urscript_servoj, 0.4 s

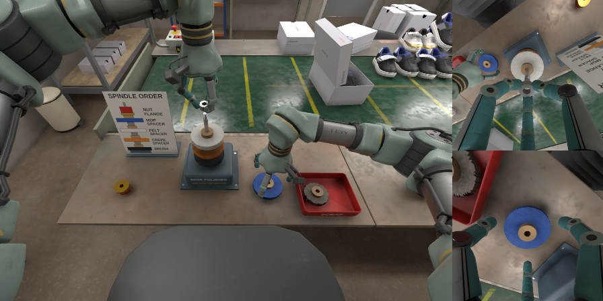R joints 71 35 -84 112 -143 111 129, 439 -141 836, 0 0 -100, -1 100 0, 113, tips 0 -65 147, 56 32 147, -56 32 147. L joints 105 18 -88 86 -118 122 118, 512 54 1078, -1 0 -100, -1 100 0, 19, tips 0 17 146, 16 -9 146, -15 -8 146. Torso joints 354. Base. Head 0 50. Camera 104 -2 1384, 64 0 -77, 0 -100 0
servoj([1.2325, 0.6148, -1.4581, 1.9611, -2.4933, 1.9455, 2.2571]) # right
rq_move(51) # right
set_thumb([0.000, -0.065, 0.147]) # right
set_index([0.056, 0.032, 0.147]) # right
set_middle([-0.056, 0.032, 0.147]) # right
servoj([1.8340, 0.3154, -1.5281, 1.5044, -2.0525, 2.1208, 2.0623]) # left
rq_move(222) # left
set_thumb([0.000, 0.017, 0.146]) # left
set_index([0.016, -0.009, 0.146]) # left
set_middle([-0.015, -0.008, 0.146]) # left
set_torso([0.354])
set_base([0.000, 0.000, 0.0000])
set_head([-0.0005, 0.8733])

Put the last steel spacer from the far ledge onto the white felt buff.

servoj([1.2322, 0.6158, -1.4576, 1.9631, -2.4934, 1.9459, 2.2580]) # right
rq_move(50) # right
set_thumb([0.000, -0.066, 0.147]) # right
set_index([0.056, 0.033, 0.147]) # right
servoj([1.8142, 0.3151, -1.5255, 1.5164, -2.0622, 2.1036, 2.0815]) # left
rq_move(248) # left
set_thumb([0.000, 0.003, 0.139]) # left
set_index([-0.004, 0.002, 0.135]) # left
set_middle([0.003, 0.000, 0.136]) # left
set_base([0.000, 0.000, -0.0001])
set_head([0.0001, 0.8708])
